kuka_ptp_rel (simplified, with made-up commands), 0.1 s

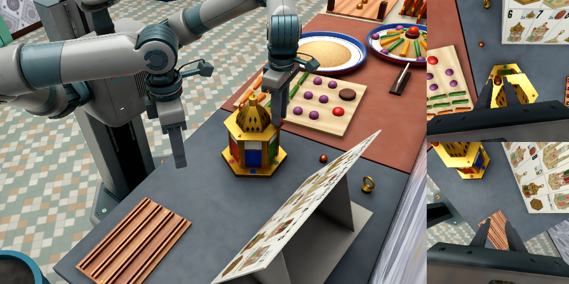R joints 138 31 -120 85 -51 93 -11, 603 -219 240, 0 0 -100, 82 -58 0, 42. L joints 122 22 -109 80 -60 90 61, 651 114 152, 0 0 -100, 13 -99 0, 28. Torso joints 486. Base. Camera 1076 -572 794, -53 52 -67, 75 66 -8

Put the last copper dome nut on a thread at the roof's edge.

L: PTP_REL {A1 0.14, A2 -0.11, A3 0.09, A4 -0.28, A5 0.14, A6 0.25, A7 -0.12}
L: GRIP(37.4)
